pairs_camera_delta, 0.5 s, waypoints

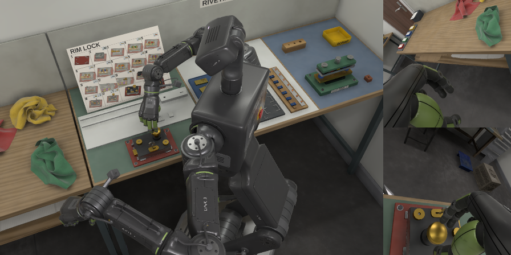R -149 -7 1635, 2 64 77, -16 76 -63, 36, tips 12 16 126, 24 66 126, 6 67 126, -10 40 66, -22 39 59. L -319 271 1180, 2 64 77, 92 29 -27, 36, tips 15 -21 125, 24 -72 126, 6 -72 126, -10 -40 66, -22 -39 60. Base. Camera 2169, -2 -65 -76

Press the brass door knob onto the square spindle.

R: position x=+0 y=-12 z=-16 grip=-5 thumb thumb_x=+2 thumb_y=+8 thumb_z=-1 index index_x=+0 index_y=+3 index_z=+0 middle middle_x=+0 middle_y=+3 middle_z=+0 ring ring_x=+0 ring_y=+0 ring_z=-1 little little_x=+0 little_y=+0 little_z=+0 | L: position x=+0 y=+1 z=+0 rotation rx=+0.0 ry=-0.1 rz=+0.0 grip=+1 index index_x=+0 index_y=+0 index_z=+0 middle middle_x=+0 middle_y=+0 middle_z=+0 ring ring_x=+0 ring_y=+0 ring_z=+0 little little_x=+0 little_y=+0 little_z=+0 | base forward=+0 left=+0 turn_left=+0.0
